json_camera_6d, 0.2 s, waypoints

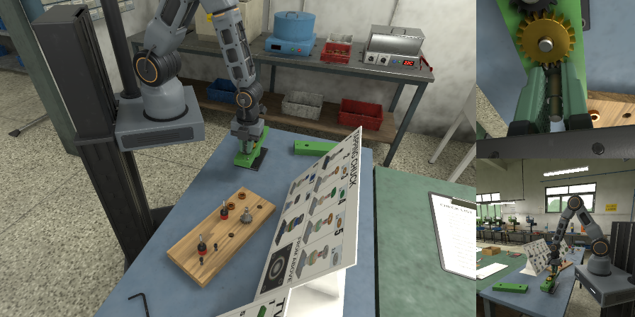R 28 -40 915, -1 78 63, 94 23 -27, 14. Base. Camera 645, 1 -78 -63
{"arm": {"position": [0.028, -0.040, 0.915], "rotation": [0.354, -0.583, 0.731, 0.935, 0.231, -0.268], "gripper": 0.014}, "base": [0.000, 0.000, 0.000]}

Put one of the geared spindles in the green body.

{"arm": {"position": [0.028, -0.040, 0.915], "rotation": [0.362, -0.581, 0.729, 0.932, 0.237, -0.275], "gripper": 0.026}, "base": [0.000, 0.000, 0.000]}
